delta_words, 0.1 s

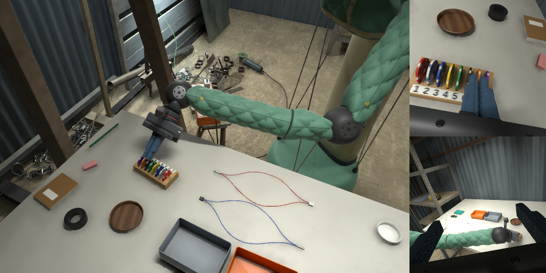R -61 236 1035, 13 7 -99, -99 1 -13, 110. L -163 684 594, -45 62 -65, -82 0 57, 2. Camera 735, 1 71 70, 100 -1 0

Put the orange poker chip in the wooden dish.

R right 0 tipaway 0 L left 1 up 28 near 1 tipaway 1 ccw 1 tipleft 1 close 2
